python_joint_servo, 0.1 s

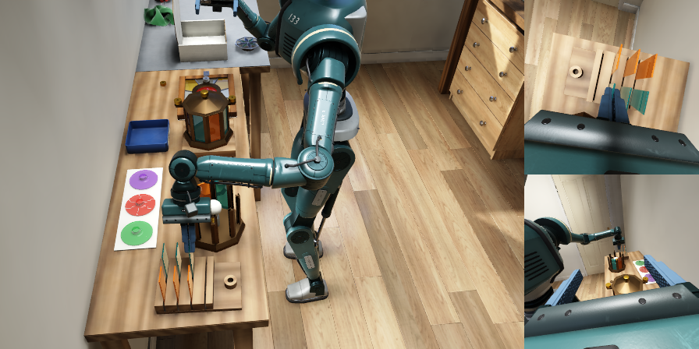R joints 19 32 13 124 -60 84 -39, 347 -159 388, 3 100 -7, 100 -3 8, 110. L joints 22 66 -16 87 -137 97 91, 419 595 130, 1 41 -91, 100 0 1, 2. Torso joints 494. Base. Camera 286 1304 1033, -4 -73 -69, -100 6 0
right.servo_j([0.333, 0.557, 0.229, 2.165, -1.052, 1.473, -0.687])
right.gripper.move(0.110)
left.servo_j([0.391, 1.159, -0.288, 1.517, -2.383, 1.684, 1.588])
left.gripper.move(0.002)
torso.move(0.494)
base.move(0.000, 0.000, 0.000)

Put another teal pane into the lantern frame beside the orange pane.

left.servo_j([0.453, 1.193, -0.276, 1.551, -2.348, 1.761, 1.555])
left.gripper.move(0.004)
